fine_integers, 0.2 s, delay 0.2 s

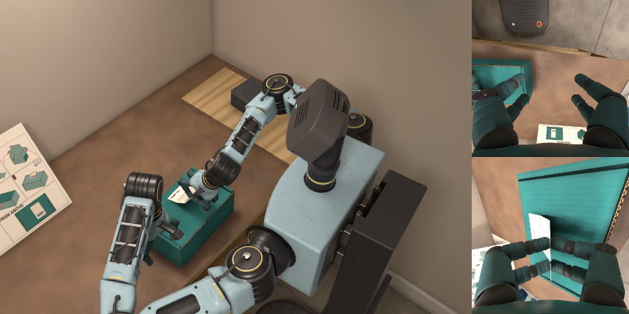R 423 -14 143, 51 -1 -86, -86 1 -51, 0, tips 19 -6 108, 19 6 108, -19 6 107, -19 -6 108. L 347 229 255, 0 0 -100, 0 100 0, 70, tips 19 43 129, 19 -43 129, -19 -43 129, -19 43 129. Base. Camera -171 674 1311, 37 -56 -74, -83 -56 2
42264,-1353,14314,-19135,19353,-5262,0,1860,-633,10773,1857,573,10766,-1857,592,10740,-1857,-607,10769,34710,22869,25490,-42,-31385,17,7000,1878,4305,12867,1857,-4315,12900,-1857,-4266,12926,-1857,4303,12878,0,0,0

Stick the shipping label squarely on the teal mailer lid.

41232,-1287,11113,-19147,19362,-5240,13,1860,-363,10576,1857,112,10365,-1857,109,10438,-1857,-86,10365,34716,22864,25486,-43,-31392,7,7030,1879,4332,12848,1857,-4324,12891,-1857,-4275,12918,-1857,4240,12876,12,17,-3
